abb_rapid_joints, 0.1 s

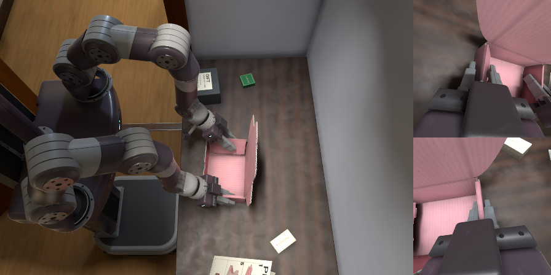R joints -22 30 76 71 30 -44 -6, 475 -107 30, 73 -9 -68, -8 -100 5, 14. L joints -8 49 32 105 -15 -48 24, 485 88 46, 62 -27 -73, -7 -95 30, 31. Torso joints 814. Base. Camera 468 -394 1119, -6 43 -90, 100 1 -6
T_ROB_R: MoveAbsJ [-21.8,29.6,76.2,70.8,30.2,-44.4,-5.9], vmax, fine, tool0;
T_ROB_R: g_MoveTo 13.6;
T_ROB_L: MoveAbsJ [-7.8,48.9,32.0,104.7,-14.6,-48.1,24.2], vmax, fine, tool0;
T_ROB_L: g_MoveTo 31.4;
Set_torso [813.9];
Set_base [0.0,0.0,0.0];

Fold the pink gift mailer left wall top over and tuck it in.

T_ROB_R: MoveAbsJ [-23.3,33.5,76.7,67.9,32.4,-48.9,-6.9], vmax, fine, tool0;
T_ROB_R: g_MoveTo 5.4;
T_ROB_L: MoveAbsJ [-11.9,49.6,32.2,103.1,-3.0,-45.5,13.8], vmax, fine, tool0;
T_ROB_L: g_MoveTo 26.3;
Set_torso [812.6];
Set_base [0.1,-0.2,0.0];
